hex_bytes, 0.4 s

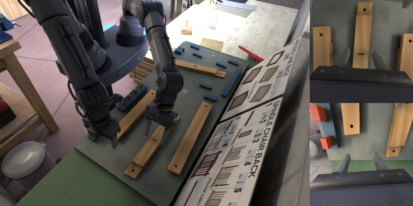R -169 615 381, 0 100 0, 88 0 -48, 60. L -1 648 419, -23 91 -36, -84 0 54, 60. Base. Camera 719, 0 74 67, 100 0 0

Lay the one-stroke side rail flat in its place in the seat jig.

80080080080080080073F7737FB9107FC80F820734800800800
